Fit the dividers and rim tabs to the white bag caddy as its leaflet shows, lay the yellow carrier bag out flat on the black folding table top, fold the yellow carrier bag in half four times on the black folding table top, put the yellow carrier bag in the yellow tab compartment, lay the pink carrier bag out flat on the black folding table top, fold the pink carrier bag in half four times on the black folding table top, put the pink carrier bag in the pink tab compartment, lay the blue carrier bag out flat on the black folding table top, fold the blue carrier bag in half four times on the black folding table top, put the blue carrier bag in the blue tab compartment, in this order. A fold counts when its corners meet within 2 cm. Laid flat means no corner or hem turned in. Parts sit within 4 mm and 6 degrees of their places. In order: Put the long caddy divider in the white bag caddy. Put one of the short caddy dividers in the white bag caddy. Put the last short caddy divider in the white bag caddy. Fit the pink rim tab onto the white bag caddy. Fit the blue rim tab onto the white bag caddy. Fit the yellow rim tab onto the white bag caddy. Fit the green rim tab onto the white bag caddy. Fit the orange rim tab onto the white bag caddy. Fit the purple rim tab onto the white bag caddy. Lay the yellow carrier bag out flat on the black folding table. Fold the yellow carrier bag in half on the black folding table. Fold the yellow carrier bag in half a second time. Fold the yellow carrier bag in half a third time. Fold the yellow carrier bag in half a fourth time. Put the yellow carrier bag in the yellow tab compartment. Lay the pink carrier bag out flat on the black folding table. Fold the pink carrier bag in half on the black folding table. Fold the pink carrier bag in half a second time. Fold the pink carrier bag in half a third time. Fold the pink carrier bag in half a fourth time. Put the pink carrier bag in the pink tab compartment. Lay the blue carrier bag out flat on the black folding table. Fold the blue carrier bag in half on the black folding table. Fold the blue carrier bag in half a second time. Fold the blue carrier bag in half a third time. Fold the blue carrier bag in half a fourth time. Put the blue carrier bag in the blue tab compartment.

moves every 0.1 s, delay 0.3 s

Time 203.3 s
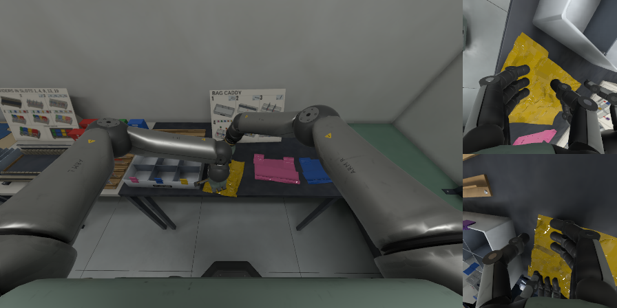C548 R478659382458591498591542505034t500473645i523525647m500525646r477525646e547557324 L479660350484591539465458584035t500527645i523475646m500475646r477475646e425564320 E500549

hold
R500501499500500501500 Lm500497501
R500501499 L500501499
Rm500502500 Lr500497501e502497501
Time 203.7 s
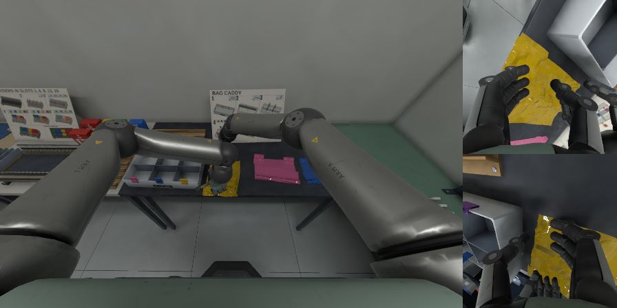C548 R473659378459591492589541517035t500473645i523525646m500525646r477525646e541557323 L478660347479591537454458578035t500527645i523474646m500475646r477475647e428565321 E500549

hold
hold
R500493499 L500491499t500502500i500496501m500495501r500495501e501489502
R500485498m500501501 L500481498500501499500t500505500i500492501m500491501r500491500e500479502
